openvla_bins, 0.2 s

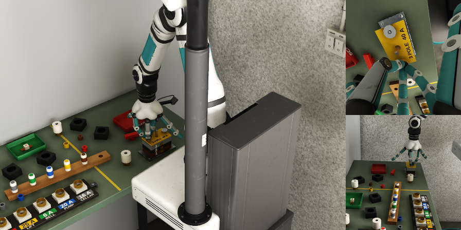R -86 66 1926, 1 82 57, -56 48 -67, 6, tips 0 -9 146, 112 -36 130, 6 10 147, -8 9 147, -112 -36 130. Base. Camera 1250, -1 -82 -57

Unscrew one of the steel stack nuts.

128 128 128 127 62 82 14 128 128 128 128 128 128 128 127 127 128 128 128 128 128 128 128 128 128
